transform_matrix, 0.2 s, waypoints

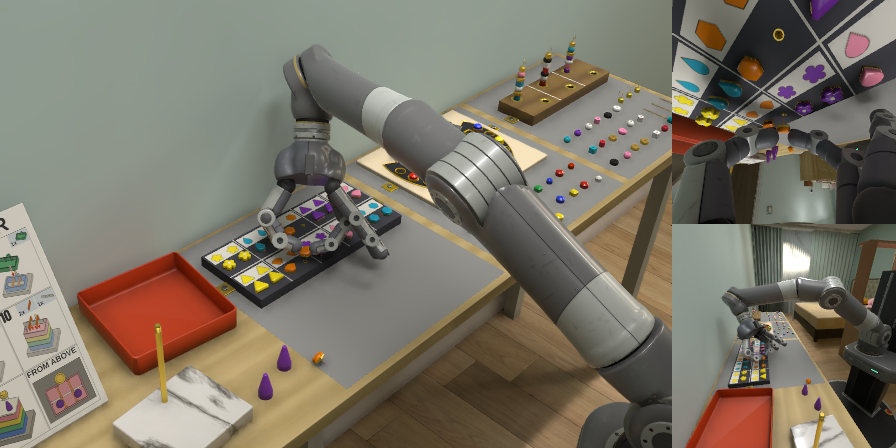R 640 -160 44, -20 54 -82, -94 -35 0, 10, tips 0 -19 158, 30 114 166, 0 15 161, -30 119 162. Base. Camera 217 899 939, 27 -76 -59, -93 -37 5
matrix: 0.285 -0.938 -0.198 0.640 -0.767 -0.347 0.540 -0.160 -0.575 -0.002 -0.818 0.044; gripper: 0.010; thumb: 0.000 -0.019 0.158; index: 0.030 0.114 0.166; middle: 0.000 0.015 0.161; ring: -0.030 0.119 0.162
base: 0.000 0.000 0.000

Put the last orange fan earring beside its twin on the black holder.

matrix: 0.287 -0.938 -0.197 0.640 -0.768 -0.348 0.538 -0.160 -0.572 -0.003 -0.820 0.044; gripper: 0.000; thumb: 0.000 -0.016 0.157; middle: 0.000 0.011 0.159; ring: -0.030 0.119 0.163
